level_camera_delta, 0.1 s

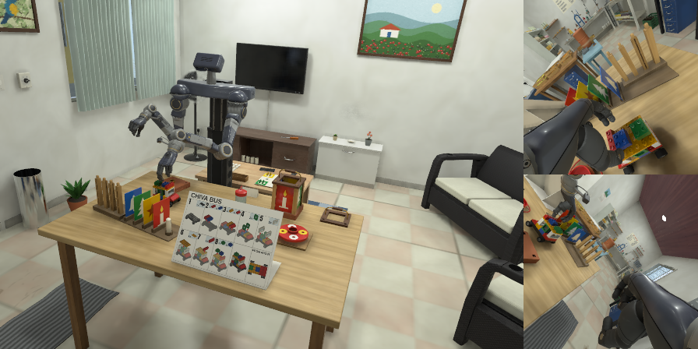R -766 664 2199, -29 88 -38, -4 -41 -91, 20, tips 16 22 107, 17 72 108, 6 43 74, -10 40 66, -21 39 59. L -475 753 1788, -1 100 0, 33 0 94, 49, tips 15 -15 124, 24 -79 125, 7 -79 125, -10 -41 65, -22 -40 59. Base. Camera 906, 2 37 93, 100 -6 0

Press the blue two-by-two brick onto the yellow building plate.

R500500500t500500500i500500501m500500500r500500500l500500500 L526495510496501500530t500517500i500483500m500483500r500501501l500500499 B500500500
